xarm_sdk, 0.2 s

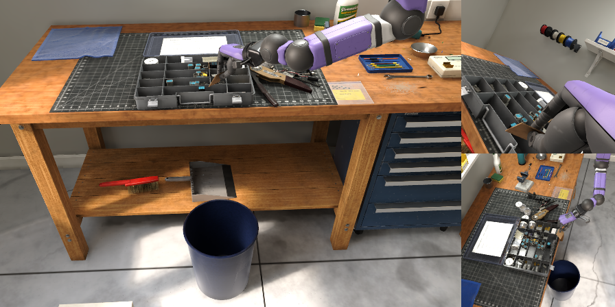R 357 -170 1034, 35 -25 -90, 47 -78 40, 0, tips 15 41 122, 17 52 120, 7 32 70, -8 29 64, -17 31 56. Camera 376 884 1594, -4 -77 -64, -100 5 0
arm.set_servo_cartesian([356.6, -170.0, 1033.8, 156.0, -8.7, 35.0])
arm.set_gripper_position(0)
arm.move_thumb(14.5, 41.1, 121.6)
arm.move_index(17.3, 52.2, 120.0)
arm.move_middle(6.9, 32.4, 70.0)
arm.move_ring(-7.6, 28.5, 64.1)
arm.move_little(-16.9, 31.0, 56.4)

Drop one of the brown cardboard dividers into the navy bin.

arm.set_servo_cartesian([353.9, -132.6, 1036.8, 151.5, -11.4, 44.2])
arm.move_thumb(17.1, 54.0, 116.5)
arm.move_index(18.9, 42.0, 116.0)
arm.move_middle(6.9, 32.5, 70.0)
arm.move_ring(-7.8, 28.6, 63.1)
arm.move_little(-16.7, 31.2, 57.7)
